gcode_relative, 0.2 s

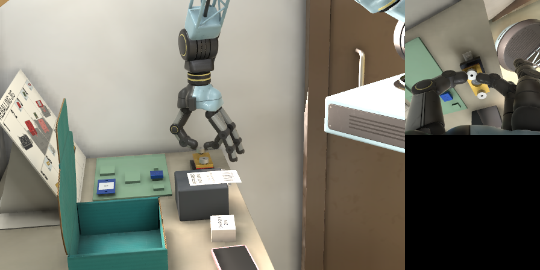R 559 253 56, 0 0 -100, -87 -50 0, 15, tips 0 -22 158, 30 97 176, 0 17 159, -30 95 176. Camera -705 1350 642, 72 -62 -31, -66 -75 -3

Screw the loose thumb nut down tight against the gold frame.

G91 G1 X-0.4 Y0.3 Z0.0 A0.3 B0.0 C-19.4 S0.6
